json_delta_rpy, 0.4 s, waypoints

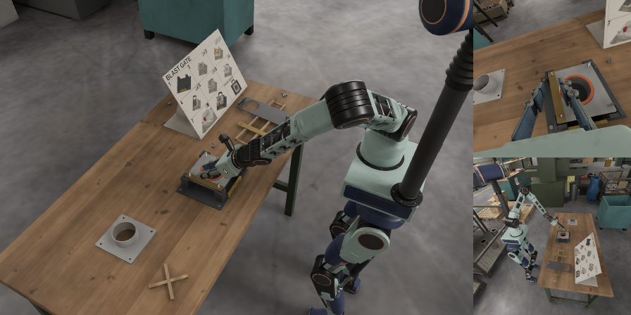R 548 252 117, 74 0 -67, 0 -100 -1, 36. Base. Camera 6 1011 1140, 33 -61 -72, -88 -47 -1

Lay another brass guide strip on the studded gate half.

{"arm": {"position": {"x": 4.3, "y": -51.1, "z": -4.0}, "rotation": {"roll": -0.4, "pitch": 0.3, "yaw": -0.5}}, "base": {"forward": 0.0, "left": 0.2, "turn_left": 0.0}}
